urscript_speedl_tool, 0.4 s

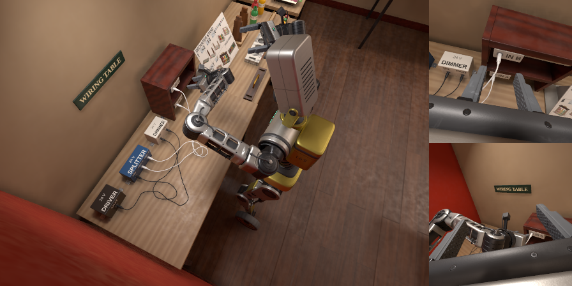R 133 641 803, -98 7 -21, -21 -2 98, 110. L -99 895 807, -75 57 34, 42 1 91, 44. Base. Camera 1239, 1 88 47, 100 -1 0

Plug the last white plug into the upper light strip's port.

halt
